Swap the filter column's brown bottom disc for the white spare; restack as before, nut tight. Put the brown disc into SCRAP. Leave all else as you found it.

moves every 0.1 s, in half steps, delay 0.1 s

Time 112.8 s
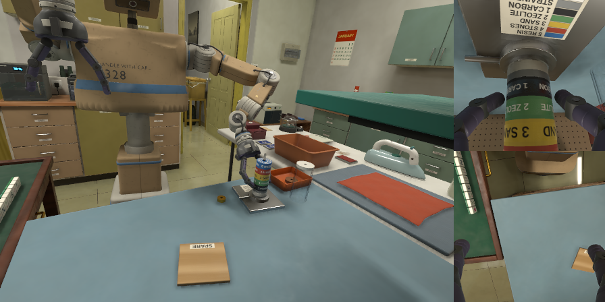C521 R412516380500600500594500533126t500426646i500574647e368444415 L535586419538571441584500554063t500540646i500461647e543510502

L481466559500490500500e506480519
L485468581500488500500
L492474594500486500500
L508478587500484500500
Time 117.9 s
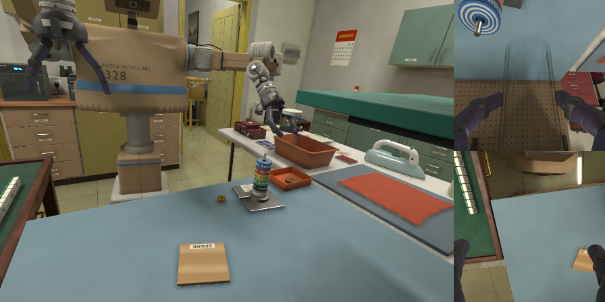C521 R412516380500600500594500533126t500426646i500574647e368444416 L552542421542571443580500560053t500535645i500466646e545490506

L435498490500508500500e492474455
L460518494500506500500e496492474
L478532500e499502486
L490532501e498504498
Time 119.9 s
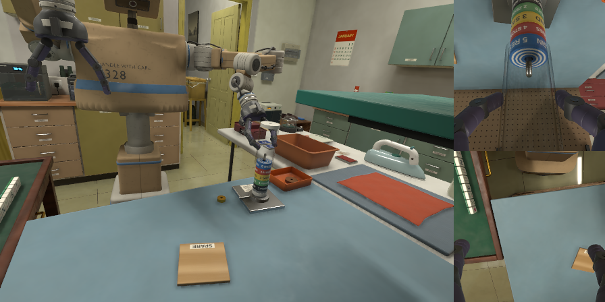C521 R412516380500600500594500533126t500426646i500574647e368444415 L536552418538571440585500553053t500535645i500466646e544488498

L496512502
L496528502
L496540502
L498552502
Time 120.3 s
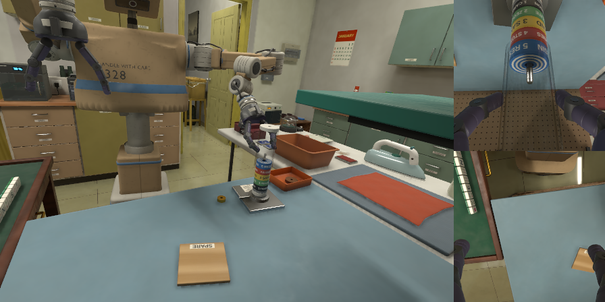C521 R412516380500600500594500533126t500426646i500574647e368444415 L535556418538571440585500553053t500535645i500466646e544490498

L498558502
L496556504
L496548504
L496534502
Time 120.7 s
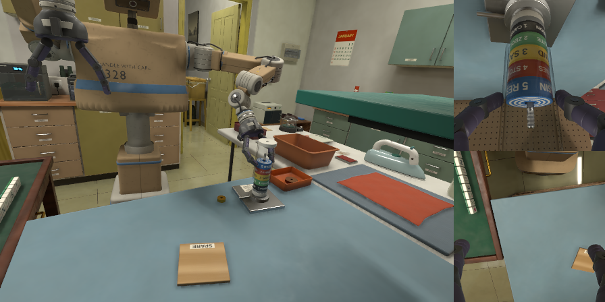C521 R413516380500600500594500533126t500426646i500574647e367444415 L536567418538571440584500554053t500535645i500466646e544497499

L498518502
L496506502
hold
hold
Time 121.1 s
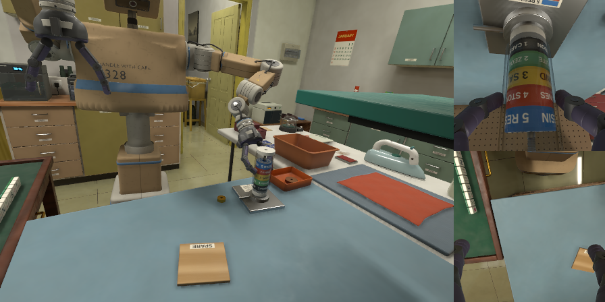C521 R412516380500600500594500533126t500426646i500574647e367444415 L535574418538571440585500553053t500535645i500466646e544499500

hold
L498500502
L498506502
L498512502
L498514502
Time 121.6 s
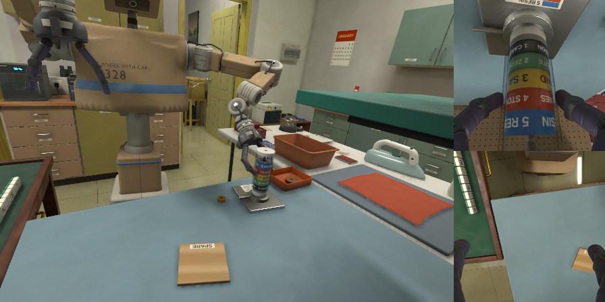C521 R412516380500600500594500533126t500426646i500574647e368444415 L536575418538571440585500553053t500535645i500466646e544500500

L498516502e499504494
L496518502
L496514502
L496510502
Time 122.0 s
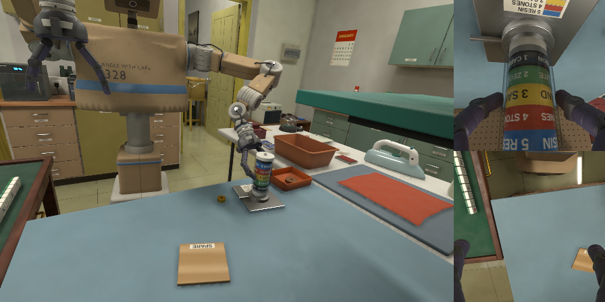C521 R412516380500600500594500533126t500426646i500574647e368444415 L536579418538571440585500553053t500535645i500466646e544501499

L498504502
hold
hold
L498498502500498500500t500483496i500526493
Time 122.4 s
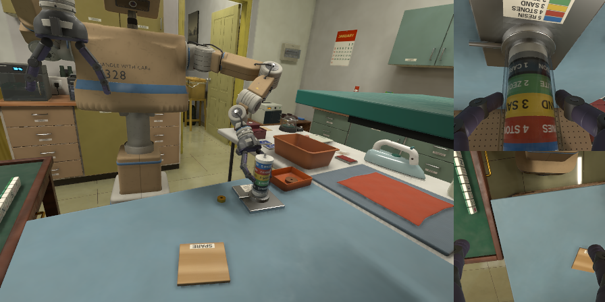C521 R412516380500600500594500533126t500426646i500574647e368444415 L536581418538571440585500553053t500535645i500466646e544502499

L498498502500496500500t500494499i500509499
L496498502500500500500t500501500i500499500
L496496502502502500500t500503500i500497500
L493490507504504502500t500504500i500495500
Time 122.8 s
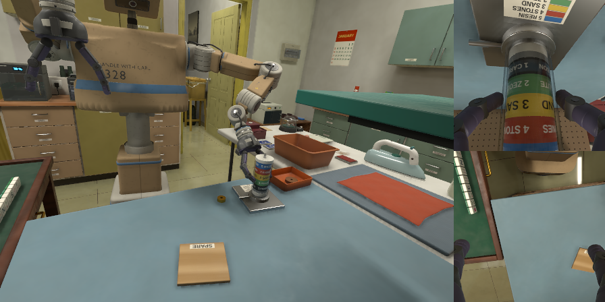C521 R412516380500600500594500533126t500426646i500574647e368444415 L535581418538571440584500554055t500536645i500465646e544502499

L489482513508502505500t500512500i500488500
L480472520513502507500
L474464526519502510500t500507500i500493500
L467470527523502512500
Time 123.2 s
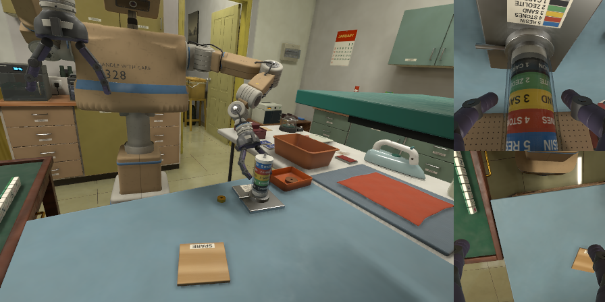C521 R413516380500600500594500533126t500426646i500574647e368444415 L533578420535575444585500552074t500546646i500455646e544500498

L459482526525502514500
L444502519529502517500
L431518512533502517500
L430528498535502517500
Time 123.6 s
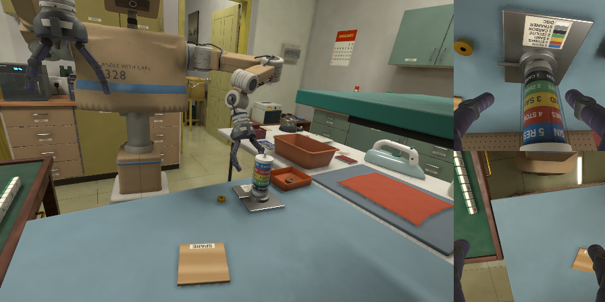C521 R412516380500600500594500533126t500426646i500574647e368444415 L527575425527585454586500551078t500548645i500453646e543495491

L435532484535502517500e460500412
L443534465534504519500
L452534448532504519500
L459532440529502517500
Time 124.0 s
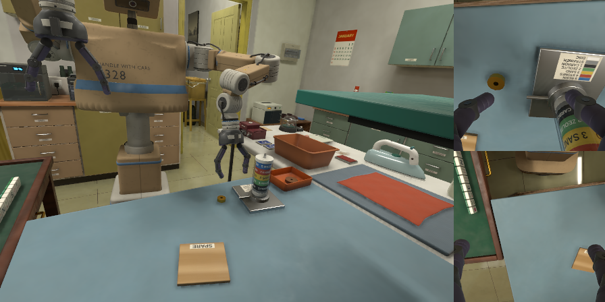C521 R412516380500600500594500533126t500426646i500574647e368444416 L512583423513597479587499549078t500548645i500453646e535496474

L465526443527502514500
L477518460519502512500
L486508473509502507500e457500460
L495502488502500502500
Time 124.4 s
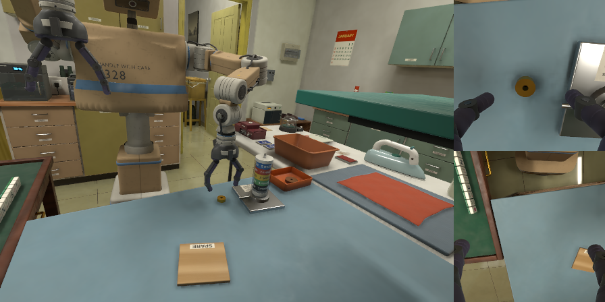C521 R412516380500600500594500534126t500426646i500574647e368444416 L505589412502600498588499547078t500548645i500453646e522499458

L498498498500500500500
hold
hold
L498496502
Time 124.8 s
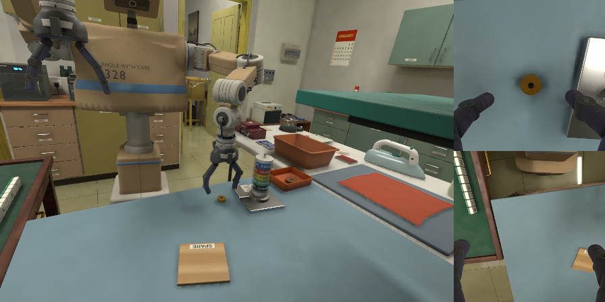C521 R412516380500600500594500533126t500426646i500574647e367444416 L504591410500600500588500547078t500548645i500453646e519498456

hold
L498500502t500487500i500512500
L500508504
L500520504i500512500
L500532504t500495500i500508499
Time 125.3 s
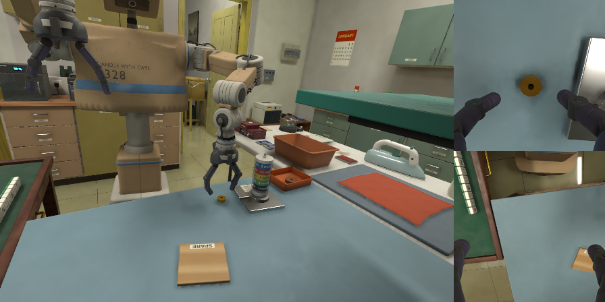C521 R412516380500600500594500533126t500426646i500574647e368444416 L504592410500600500588500547058t500537646i500462646e519499456

L500536504i500503500
L498526502t500493499i500511498
L498514502t500500501i500500501
L498504502
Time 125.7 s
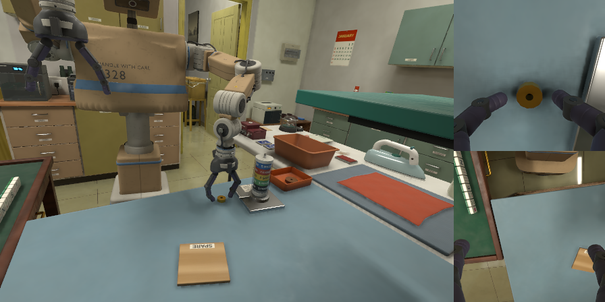C521 R412516380500600500594500533126t500426646i500574647e368444416 L504599410500600500588500547045t500531645i500470646e518503455

Lt500503501
hold
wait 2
Lt500494500i500506500
Lt500488500i500512500
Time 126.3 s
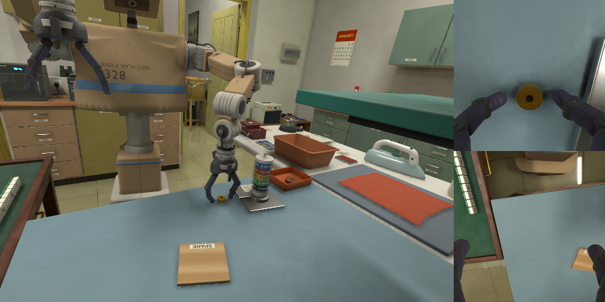C521 R412516380500600500594500533126t500426646i500574647e368444416 L504599410500600500588500547050t500534646i500467647e518504455

Lt500487500i500513500
Lt500496499i500506499
Lt500483494i500524491
Lt500472486i500540478
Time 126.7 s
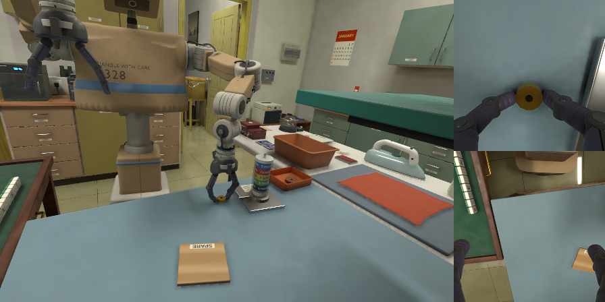C521 R412516380500600500594500533126t500426646i500574647e368444416 L504599410500600500588500547028t500523646i500478647e518504455

L498494502t500463479i500549466
L498484502t500464479i500549466
L498468502t500464479i500549465
L498444502
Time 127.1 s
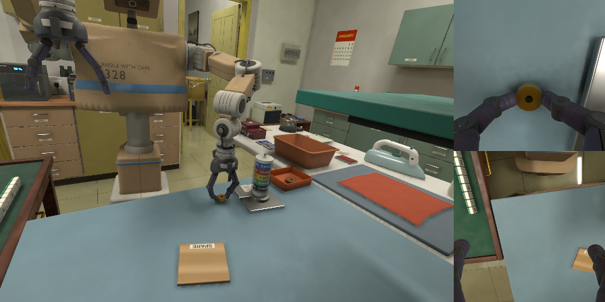C521 R412516380500600500594500533126t500426646i500574647e368444416 L504598410500600500588500547022t500519644i500481645e518503455

L500422504500498500500e510446501
L506408505500494500500e510424501
L514404505500490500500e507416507
L524398506502484500500e505420510
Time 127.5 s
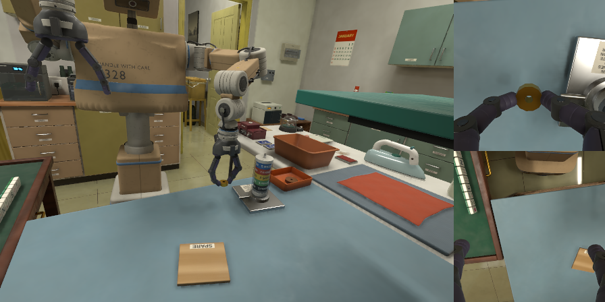C521 R412516380500600500594500533126t500426646i500574647e368444416 L505585410500600499588500548022t500519644i500481645e521492457

L537398507502476500500e505424516
L549402510502470500500e506430523
L559408511500466500500e504434524
L569422514500464500500e504452522
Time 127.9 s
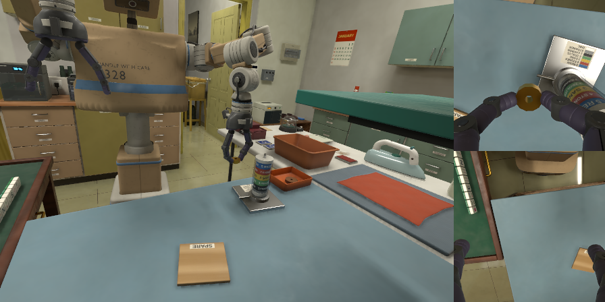C521 R412516380500600500594500533126t500426646i500574647e368444416 L514562412500600500577500564022t500519644i500481645e524476462

L579436515502462500500
L581456515502464500500
L577474513500470498500
L559486511500478498500
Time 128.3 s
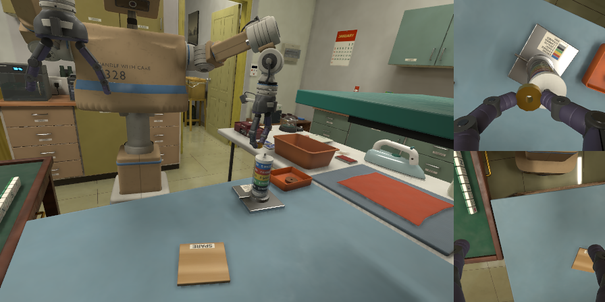C521 R413516380500600500594500533126t500426646i500574647e368444416 L531550414499600500557501582022t500519644i500481645e526468467

L539492510500486498500
L516496505500494498500
hold
hold
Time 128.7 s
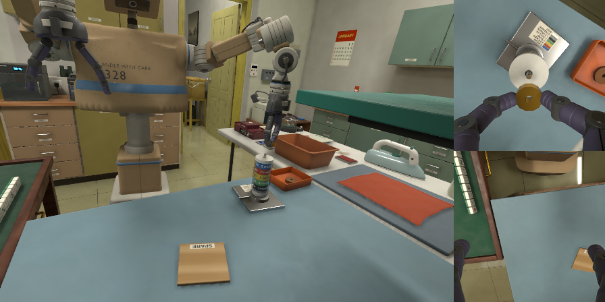C521 R413516380500600500594500533126t500426646i500574647e367444416 L539549415499600500550500587022t500519644i500481645e526469467

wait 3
L496498504
hold
hold
L496496504
hold
L496498504
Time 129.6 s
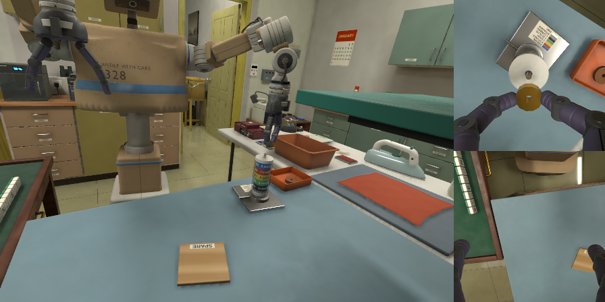C521 R412516380500600500594500533126t500426646i500574647e368444416 L539550416500600500550500587022t500519644i500481645e527469467

L491504505
L485514509
L483522511
L485526509
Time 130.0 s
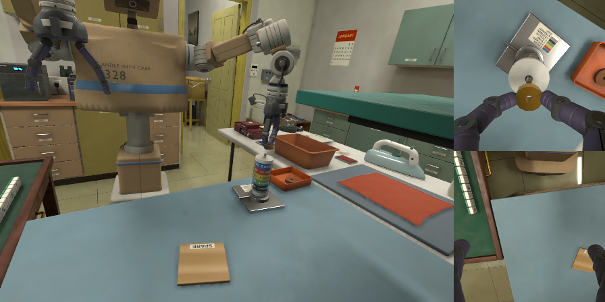C521 R412516380500600500594500533126t500426646i500574647e368444416 L537552416500600500550500587022t500519644i500481645e527470468

L491522507
L494516503
L496512504
L496510504
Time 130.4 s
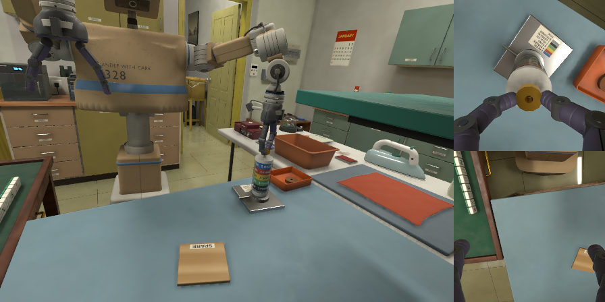C521 R413516380500600500594500533126t500426646i500574647e368444416 L536557417500600500550500587022t500519644i500481645e529472469

L496504502
L496500504
hold
hold
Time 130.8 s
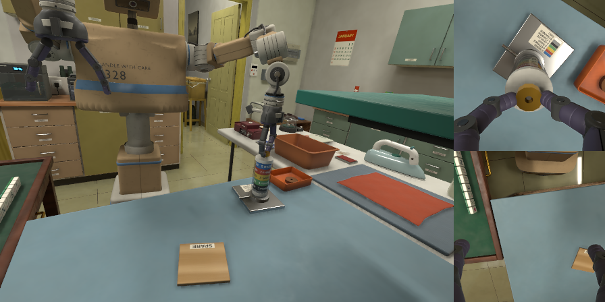C521 R413516380500600500594500534126t500426646i500574647e367444416 L536558417500600500550500587022t500519644i500481645e529473469

L496498504500522500500
L496498504500548500500
L496498504500576500500e487484489
L496498504502596500500
